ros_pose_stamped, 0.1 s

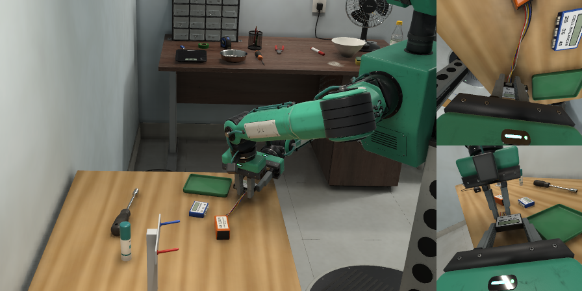R 284 453 39, -21 95 -23, 98 21 0, 59. L 256 500 42, 4 -19 -98, 98 21 0, 22. Camera -622 1587 821, 61 -67 -42, -73 -68 3
right_pose: {position: {x: 0.2841, y: 0.4529, z: 0.0389}, orientation: {x: -0.491, y: -0.610, z: -0.389, w: 0.485}}
right_gripper: {position: 0.0588}
left_pose: {position: {x: 0.2561, y: 0.5004, z: 0.0423}, orientation: {x: 0.626, y: 0.774, z: -0.061, w: 0.074}}
left_gripper: {position: 0.0219}

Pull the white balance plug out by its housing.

right_pose: {position: {x: 0.2838, y: 0.4536, z: 0.0389}, orientation: {x: -0.491, y: -0.610, z: -0.389, w: 0.485}}
right_gripper: {position: 0.0489}
left_pose: {position: {x: 0.2571, y: 0.4991, z: 0.0422}, orientation: {x: 0.626, y: 0.774, z: -0.061, w: 0.078}}
left_gripper: {position: 0.0108}
